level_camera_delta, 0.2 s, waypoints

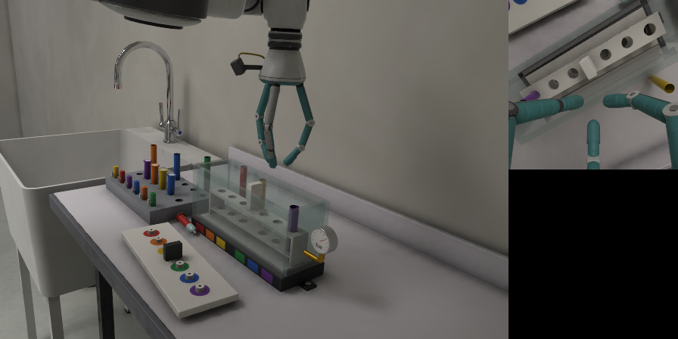R 55 226 780, 0 100 0, 37 0 93, 26, tips 0 -19 199, 17 10 199, -17 10 199. Base. Camera 411, 2 30 95, 100 -5 0

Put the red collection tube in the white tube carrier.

R480505568500500500501t500500500i500500500m500500500 B500500500
